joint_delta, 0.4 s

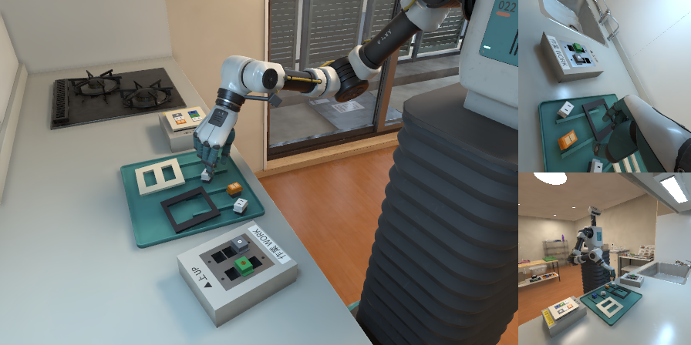R joints 5 37 108 47 -72 -24, 464 -356 100, 8 -10 -99, 84 54 1, 26, tips 15 18 125, 15 75 126, 7 44 74, -10 40 66, -21 39 59. Torso joints 439. Base. Camera 768 357 616, -42 -71 -57, -86 51 0

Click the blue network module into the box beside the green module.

R405615501440619706500t500500500m500500500r500500500l499500500 B500500500
